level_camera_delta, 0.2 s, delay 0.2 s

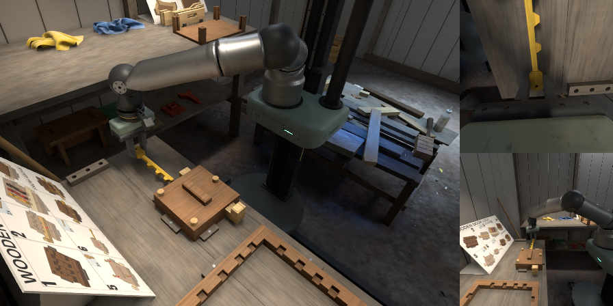R -229 583 660, 0 100 0, -68 0 -73, 25. Base. Camera 622, 4 66 75, 100 -6 0

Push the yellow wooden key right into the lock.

R513500489500501499490 B500500500
